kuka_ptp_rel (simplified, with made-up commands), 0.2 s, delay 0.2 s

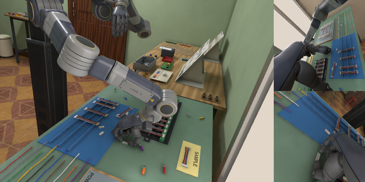R joints 29 74 -109 45 103 -102 -163, 465 -281 -4, -2 0 -100, -100 2 2, 13, tips 18 27 107, 18 66 108, 7 45 65, -10 43 57, -22 42 53. L joints 46 75 -42 144 96 -84 27, 249 40 319, 10 -24 -97, -37 89 -26, 96, tips 15 12 123, 21 -106 124, 4 -106 125, -13 -107 122, -28 -104 102. Torso joints 581. Base. Camera 633 -815 490, -24 87 -44, 94 33 12

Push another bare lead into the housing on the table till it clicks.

R: PTP_REL {A1 0.22, A2 0.40, A3 0.28, A4 0.63, A5 0.07, A6 -0.37, A7 0.40}
R: GRIP(12.1)
R: SET_middle({middle_x -1.0, middle_y -1.6, middle_z 2.7})
R: SET_ring({ring_x 0.1, ring_y -0.3, ring_z 1.8})
R: SET_little({little_x -0.4, little_y -0.6, little_z 1.3})
